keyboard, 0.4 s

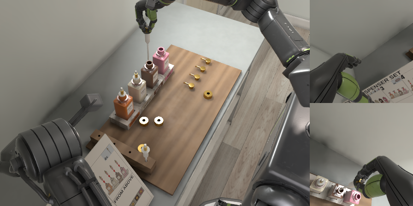R -30 598 806, 0 100 -1, -79 0 61, 2, tips 16 38 124, 23 54 125, 6 56 126, -10 43 56, -22 41 51. L -216 509 244, 0 100 0, 86 0 -51, 96, tips 15 12 123, 21 -106 124, 4 -106 125, -13 -107 122, -28 -104 102. Base. Camera 920, -1 78 63, 100 1 0

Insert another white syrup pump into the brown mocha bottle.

R> d2 f12 w8 x2 thumb 0 -3 1 index 1 1 0 little 0 0 -1
